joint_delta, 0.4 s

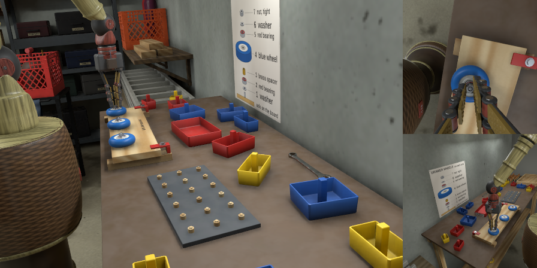R joints -26 -9 35 118 0 35 109, 373 168 89, 0 0 -100, 99 11 0, 12. Torso joints 207. Base. Camera 176 -1215 387, 34 89 -31, 92 -38 -7

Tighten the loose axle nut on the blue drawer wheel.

R499498500501497500996496 B500500500
